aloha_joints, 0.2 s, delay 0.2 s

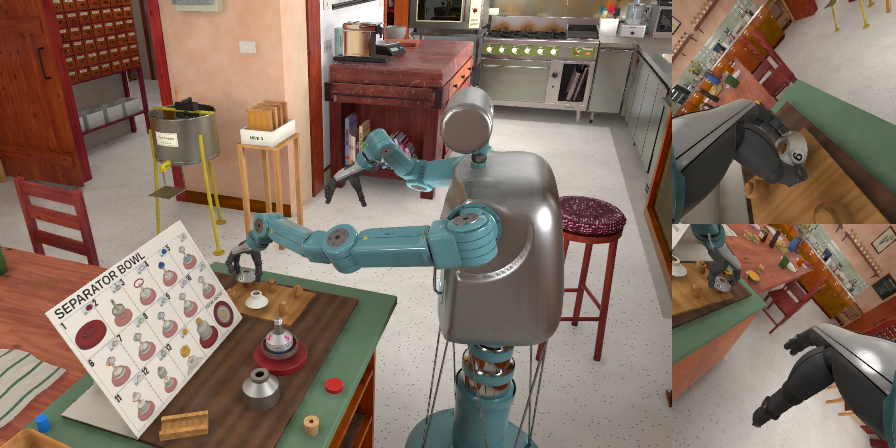R joints 62 43 -35 128 47 -109 52, 487 -220 1011, 0 0 -100, 100 0 0, 96, tips 15 -12 123, 21 106 124, 4 106 125. L joints 82 -2 -66 33 45 -53 25, 719 47 859, 1 0 -100, -98 20 0, 59, tips 16 -9 125, 21 -83 126, 4 -83 126. Torso joints 262. Base. Camera 54 1303 1697, 26 -86 -44, -96 -29 -1
[1.423, -0.028, -1.148, 0.576, 0.782, -0.926, 0.440, 0.61, 0.016, -0.009, 0.125, 0.021, -0.083, 0.126, 0.004, -0.083, 0.126, 1.090, 0.751, -0.603, 2.234, 0.826, -1.895, 0.907, 1.00, 0.015, -0.012, 0.123, 0.021, 0.106, 0.124, 0.004, 0.106, 0.125, 0.262, 0.000, 0.000, 0.000]

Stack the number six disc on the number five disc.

[1.490, 0.170, -1.120, 0.924, 0.912, -1.123, 0.354, 0.46, 0.015, -0.015, 0.125, 0.021, -0.081, 0.126, 0.004, -0.080, 0.125, 1.092, 0.750, -0.603, 2.234, 0.826, -1.897, 0.908, 1.00, 0.015, -0.012, 0.123, 0.021, 0.106, 0.124, 0.004, 0.106, 0.125, 0.262, 0.000, 0.000, 0.000]
